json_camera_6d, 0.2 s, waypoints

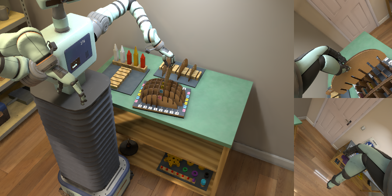R -246 -8 893, 0 75 67, 89 30 -34, 81, tips 13 -10 103, 18 89 104, 3 90 105. L 125 -188 1594, 10 78 62, -95 -12 30, 1, tips 13 -35 104, 19 -48 105, 3 -48 105. Base. Camera 1190, 0 -74 -67
{"right": {"position": [-0.246, -0.008, 0.893], "rotation": [0.451, -0.595, 0.665, 0.892, 0.301, -0.336], "gripper": 0.081, "thumb": [0.013, -0.010, 0.103], "index": [0.018, 0.089, 0.104], "middle": [0.003, 0.090, 0.105]}, "left": {"position": [0.125, -0.188, 1.594], "rotation": [-0.308, 0.620, -0.722, -0.946, -0.121, 0.299], "gripper": 0.001, "thumb": [0.013, -0.035, 0.104], "index": [0.019, -0.048, 0.105], "middle": [0.003, -0.048, 0.105]}, "base": [0.000, 0.000, 0.000]}

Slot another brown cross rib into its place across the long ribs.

{"right": {"position": [-0.246, -0.008, 0.893], "rotation": [0.451, -0.595, 0.666, 0.892, 0.301, -0.336], "gripper": 0.081, "thumb": [0.013, -0.010, 0.103], "index": [0.018, 0.089, 0.104], "middle": [0.003, 0.090, 0.105]}, "left": {"position": [0.114, -0.175, 1.596], "rotation": [-0.308, 0.617, -0.725, -0.947, -0.124, 0.297], "gripper": 0.000, "thumb": [0.014, -0.051, 0.097], "index": [0.017, -0.039, 0.101], "middle": [0.004, -0.041, 0.102]}, "base": [0.000, 0.000, 0.000]}
